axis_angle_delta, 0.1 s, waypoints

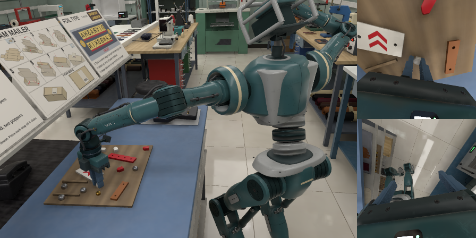R 312 -310 321, 0 0 -100, 0 -100 0, 110. L 89 716 23, -1 0 -100, -90 -44 1, 17. Base. Camera -787 800 646, 82 -38 -43, -44 -90 -5

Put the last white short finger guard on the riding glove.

right position: 0.0 0.1 0.1
left position: 1.1 -0.8 3.5; rotation: 0.34 -0.09 0.94 0.8; gripper: 0.9
base: 0.0 0.0 0.0
